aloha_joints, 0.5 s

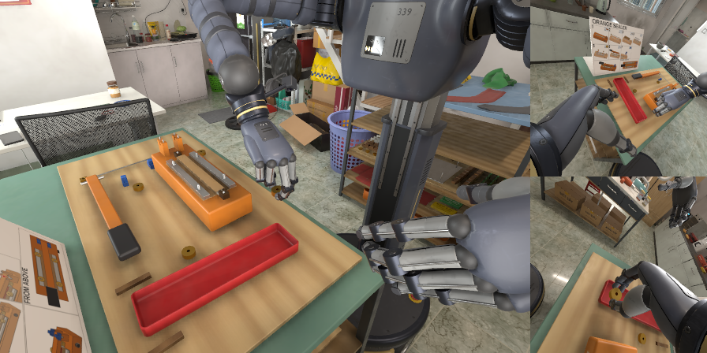R joints 101 23 -120 102 106 -27 -16, 469 27 123, 0 0 -100, 14 99 0, 19, tips 15 29 125, 23 63 125, 6 63 125, -10 43 55, -22 42 51. L joints 34 50 -7 87 102 -89 20, 517 298 255, -36 -74 -57, -93 31 18, 96, tips 15 12 123, 21 -106 124, 4 -106 125, -13 -107 122, -28 -104 102. Torso joints 729. Base. Camera 766 371 441, -51 -67 -54, -78 63 -3
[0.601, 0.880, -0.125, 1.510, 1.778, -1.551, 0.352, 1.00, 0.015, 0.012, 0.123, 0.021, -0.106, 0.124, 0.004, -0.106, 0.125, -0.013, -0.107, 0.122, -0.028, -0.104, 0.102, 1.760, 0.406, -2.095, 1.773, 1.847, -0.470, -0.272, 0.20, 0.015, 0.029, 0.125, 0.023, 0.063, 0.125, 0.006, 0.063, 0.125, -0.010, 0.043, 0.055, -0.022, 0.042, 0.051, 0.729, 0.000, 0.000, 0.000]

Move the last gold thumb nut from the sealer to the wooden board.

[0.598, 0.878, -0.126, 1.511, 1.775, -1.548, 0.351, 1.00, 0.015, 0.012, 0.123, 0.021, -0.106, 0.124, 0.004, -0.106, 0.125, -0.013, -0.107, 0.122, -0.028, -0.104, 0.102, 1.793, 0.248, -2.182, 1.829, 1.133, -0.424, 0.783, 0.04, 0.016, 0.044, 0.121, 0.022, 0.056, 0.123, 0.007, 0.057, 0.123, -0.010, 0.042, 0.056, -0.022, 0.042, 0.051, 0.731, 0.000, 0.000, 0.000]
